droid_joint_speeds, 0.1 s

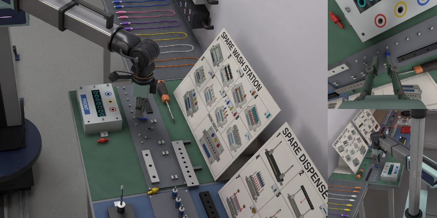R joints -44 86 156 156 0 -86 157, 601 536 60, 0 0 -100, -92 38 0, 20. Torso joints 699. Base. Camera 1760 216 1137, -71 25 -66, 25 96 9

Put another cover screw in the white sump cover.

[-0.01, 0.00, 0.052, 0.052, 0.00, 0.02, -0.07, 0.80, 0.000, 0.000, 0.000, 0.00]
